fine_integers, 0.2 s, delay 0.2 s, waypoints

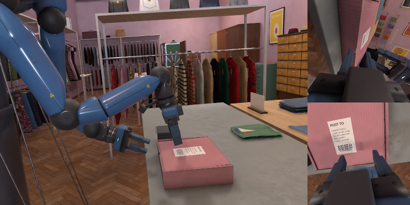R 551 -96 143, 20 2 -98, 0 -100 -2, 70. L 442 -15 90, 92 -19 -35, 34 -7 94, 30. Base. Camera 429 -891 430, 6 98 -19, 99 -8 -7
55073,-9616,14291,-31044,97,-3067,6974,44163,-1499,8997,15770,12837,8914,3000,0,0,0

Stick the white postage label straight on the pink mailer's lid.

53345,-14634,17339,-30754,201,-4386,7871,43840,525,12118,16047,12928,8778,4901,-56,4,0
